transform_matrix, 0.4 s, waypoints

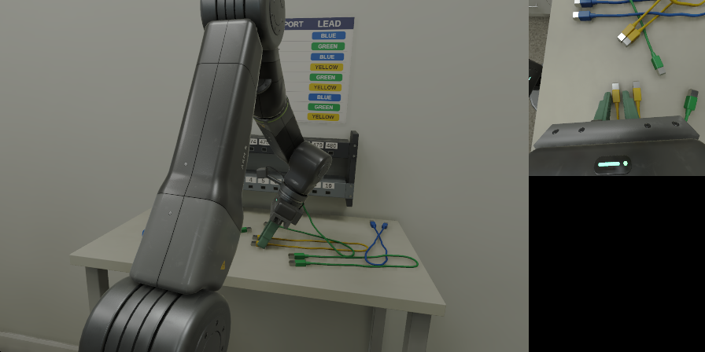R 494 131 816, -22 42 -88, 89 46 1, 20. Base. Camera -145 -244 1144, 84 50 -22, 51 -86 3
matrix: -0.411 0.886 -0.215 0.494 0.779 0.464 0.421 0.131 0.473 0.005 -0.881 0.816; gripper: 0.020
base: 0.000 0.000 0.000

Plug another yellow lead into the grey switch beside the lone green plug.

matrix: -0.401 0.890 -0.216 0.494 0.785 0.456 0.419 0.130 0.472 -0.001 -0.882 0.818; gripper: 0.000
